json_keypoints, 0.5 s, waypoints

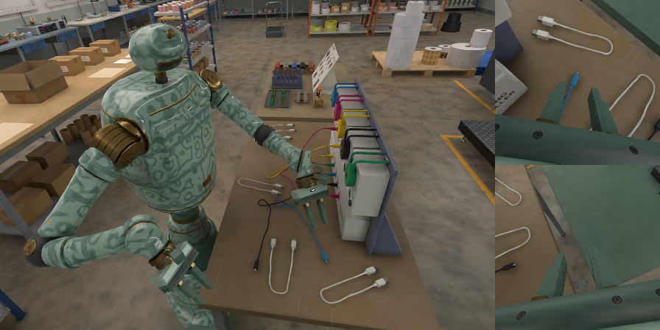R 369 -397 1022, 67 0 -75, 1 -100 1, 32. L 581 -31 982, 46 -45 -76, -71 -71 -1, 32. Base. Camera 653 -685 1674, -35 73 -58, 92 40 -5
{"right": {"points": [289.3, -396.3, 1111.7, 369.0, -370.8, 1021.8, 369.3, -422.6, 1022.4]}, "left": {"points": [525.8, 23.5, 1073.3, 563.1, -49.2, 981.7, 599.8, -12.6, 982.2]}, "base": [0.0, 0.0, 0.000]}

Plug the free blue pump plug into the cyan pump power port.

{"right": {"points": [289.3, -396.5, 1111.6, 369.0, -370.9, 1021.8, 369.4, -422.7, 1022.3]}, "left": {"points": [559.2, -4.1, 996.1, 590.8, -80.5, 905.3, 630.6, -47.3, 906.0]}, "base": [0.2, 0.1, 0.000]}
